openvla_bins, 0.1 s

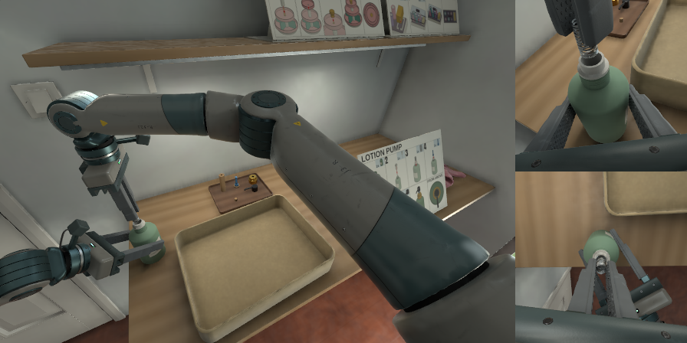R -322 104 531, 0 81 59, 30 57 -77, 16. L -317 198 609, 42 5 91, 86 30 -42, 71. Head -14 36. Camera 585, 0 -81 -59

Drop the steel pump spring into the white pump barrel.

128 130 130 128 128 128 26 128 128 128 128 128 128 121 128 128
